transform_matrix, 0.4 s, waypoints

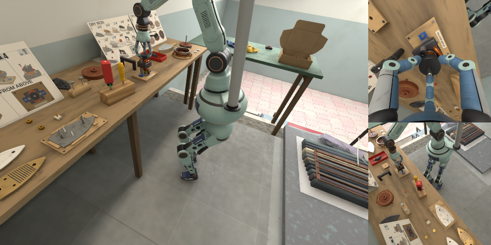R 413 -191 971, 0 0 -100, -9 100 0, 40, tips 0 -27 146, 25 14 146, -24 15 146. Base. Camera 193 950 1412, -7 -75 -66, -99 0 10
matrix: -0.996 -0.085 0.003 0.413 -0.085 0.996 0.004 -0.191 -0.003 0.004 -1.000 0.971; gripper: 0.040; thumb: 0.000 -0.027 0.146; index: 0.025 0.014 0.146; middle: -0.024 0.015 0.146
base: 0.000 0.000 0.000

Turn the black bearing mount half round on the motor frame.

matrix: -0.996 -0.085 0.004 0.414 -0.085 0.996 0.004 -0.191 -0.004 0.004 -1.000 0.969; gripper: 0.042; thumb: 0.000 -0.029 0.146; index: 0.027 0.016 0.146; middle: -0.026 0.015 0.146
